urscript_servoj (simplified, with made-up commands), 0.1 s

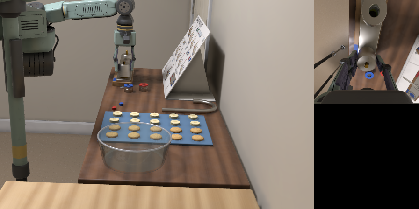R joints -72 103 76 112 73 98 77, 652 107 76, 0 0 -100, 87 -49 0, 49. Torso joints 618. Base. Camera -377 -1419 558, 59 74 -33, 79 -61 5
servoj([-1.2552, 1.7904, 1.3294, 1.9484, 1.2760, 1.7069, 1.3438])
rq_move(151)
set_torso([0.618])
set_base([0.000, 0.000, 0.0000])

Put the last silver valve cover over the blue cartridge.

servoj([-1.2568, 1.7809, 1.3418, 1.9572, 1.2883, 1.6959, 1.3415])
rq_move(163)
